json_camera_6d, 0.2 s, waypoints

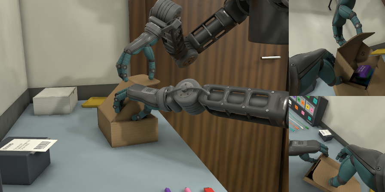R -20 -61 995, 2 97 22, -95 9 -29, 67, tips 15 5 124, 21 88 125, 4 87 125, -13 88 121. L -46 46 941, -49 61 62, 73 67 -9, 40, tips 17 -23 123, 21 -80 126, 4 -75 125, -12 -71 122. Base. Camera 349, -2 -98 -21
{"right": {"position": [-0.020, -0.061, 0.995], "rotation": [0.300, 0.208, -0.931, -0.954, 0.087, -0.288], "gripper": 0.067, "thumb": [0.015, 0.005, 0.124], "index": [0.021, 0.088, 0.125], "middle": [0.004, 0.087, 0.125], "ring": [-0.013, 0.088, 0.121]}, "left": {"position": [-0.046, 0.046, 0.941], "rotation": [0.474, -0.412, 0.778, 0.734, 0.673, -0.091], "gripper": 0.040, "thumb": [0.017, -0.023, 0.123], "index": [0.021, -0.080, 0.126], "middle": [0.004, -0.075, 0.125], "ring": [-0.012, -0.071, 0.122]}, "base": [0.000, 0.000, 0.000]}

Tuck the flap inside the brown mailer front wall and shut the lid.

{"right": {"position": [-0.017, -0.035, 1.003], "rotation": [0.306, 0.207, -0.929, -0.952, 0.089, -0.293], "gripper": 0.067, "thumb": [0.015, 0.006, 0.124], "index": [0.021, 0.088, 0.125], "middle": [0.004, 0.088, 0.125], "ring": [-0.013, 0.088, 0.121]}, "left": {"position": [-0.047, 0.053, 0.944], "rotation": [0.469, -0.413, 0.781, 0.738, 0.669, -0.090], "gripper": 0.043, "thumb": [0.015, -0.017, 0.124], "index": [0.021, -0.075, 0.125], "middle": [0.004, -0.076, 0.125], "ring": [-0.012, -0.071, 0.122]}, "base": [0.000, 0.000, 0.000]}
